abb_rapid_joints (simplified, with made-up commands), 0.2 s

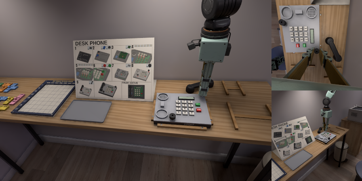R joints 66 45 109 0 26 -57, 332 -676 71, 0 0 -100, -16 -99 0, 24. Torso joints 158. Camera 480 -83 520, 21 -77 -61, -98 -18 -11
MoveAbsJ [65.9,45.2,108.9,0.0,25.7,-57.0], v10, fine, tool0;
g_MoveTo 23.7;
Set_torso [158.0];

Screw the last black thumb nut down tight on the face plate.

MoveAbsJ [65.9,45.5,108.9,0.0,25.2,-56.9], v30, fine, tool0;
g_MoveTo 12.6;
